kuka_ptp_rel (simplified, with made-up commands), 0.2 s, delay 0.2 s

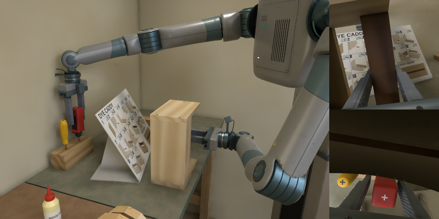R joints 80 21 -93 33 90 -78 44, 810 -332 174, 1 -1 -100, -52 -85 0, 62. L joints 27 9 -108 102 -69 -76 -85, 388 -184 135, 85 -53 0, -53 -85 0, 50. Torso joints 864. Base. Camera 642 742 538, -19 -93 -30, -98 20 0

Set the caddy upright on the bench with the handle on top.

R: PTP_REL {A1 1.68, A2 0.71, A3 0.63, A4 1.58, A5 -0.15, A6 -1.96, A7 0.82}
L: GRIP(39.5)
